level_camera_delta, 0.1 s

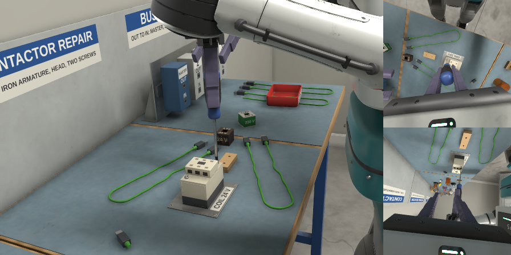R 25 219 904, -40 43 -81, 90 0 -44, 55. L 21 268 756, 0 100 0, 2 0 -100, 29. Base. Camera 478, -3 40 92, 100 7 0

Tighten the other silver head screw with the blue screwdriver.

R500500500 L500501501500558500471
